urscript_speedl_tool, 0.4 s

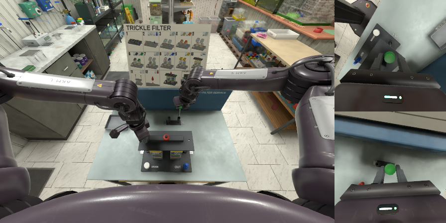R 83 530 449, -9 93 37, 97 -1 24, 31. L -121 506 232, 0 100 0, -57 1 82, 42. Base. Head 0 52. Camera 725, 0 79 61, 100 0 0

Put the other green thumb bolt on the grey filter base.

speedl(in_tool([0.010, 0.002, -0.026, 0.00, 0.00, 0.00]), a=5) # right
rq_move(252) # right
speedl(in_tool([0.000, 0.000, 0.000, 0.00, 0.00, 0.00]), a=5) # left
rq_move(157) # left
set_base([0.000, 0.000, 0.000])
set_head([0.00, 0.00])
